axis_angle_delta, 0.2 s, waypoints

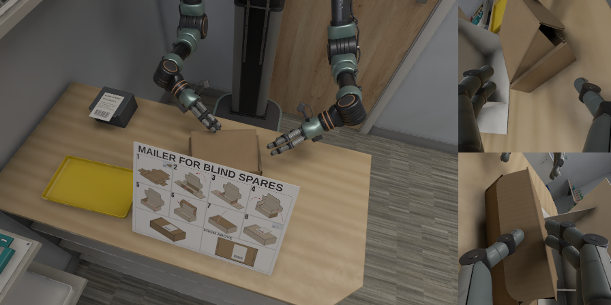R 568 -28 116, 48 81 -33, 56 0 83, 27, tips 0 -23 145, 12 21 147, -12 21 147. L 581 174 104, 30 -78 -55, -77 15 -62, 105, tips 0 62 146, 12 -60 147, -12 -60 147. Base. Camera 1144 133 905, -52 -10 -84, -22 98 1

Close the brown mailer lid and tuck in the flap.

right position: 0.0 0.0 0.0; rotation: 0.12 -0.95 -0.28 0.1; gripper: 2.7; thumb: 0.0 0.0 0.0; index: 0.0 -0.1 0.0; middle: 0.0 -0.1 0.0
left position: 0.1 0.2 -0.3; rotation: -0.40 0.82 0.41 9.7; gripper: 11.0; thumb: 0.0 0.1 0.0; index: 0.0 -0.1 0.0; middle: 0.0 -0.1 0.0
base: 0.0 0.0 0.0
